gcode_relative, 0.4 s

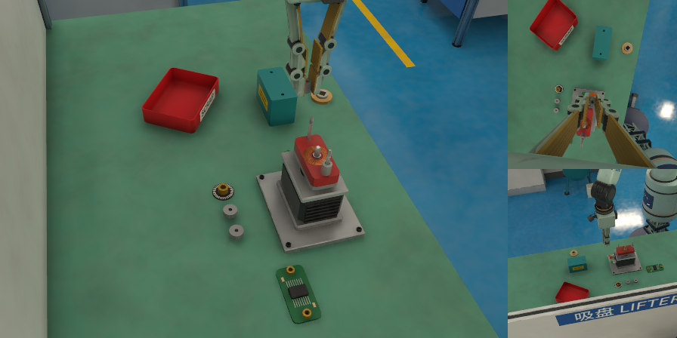R 654 374 213, -2 0 -100, -25 -97 0, 15. Base. Camera 102 818 732, 58 -36 -73, -50 -87 3

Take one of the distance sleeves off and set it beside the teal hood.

G91 G1 X42.7 Y-19.7 Z-78.7 A0.0 B0.0 C0.0 S9.6
